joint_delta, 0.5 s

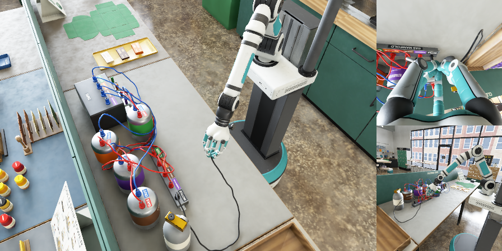R joints -32 28 110 1 13 -17, 585 333 214, 41 26 -87, 55 69 47, 8, tips 0 -12 146, 5 -3 143, 9 8 146, -9 9 146, -13 -2 144. Torso joints 747. Base. Camera 1008 910 1285, -30 -56 -78, -88 47 0

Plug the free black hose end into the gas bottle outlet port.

R498510435486320683492t500515491i485506489m485484486r516483485l519504488 B500500500
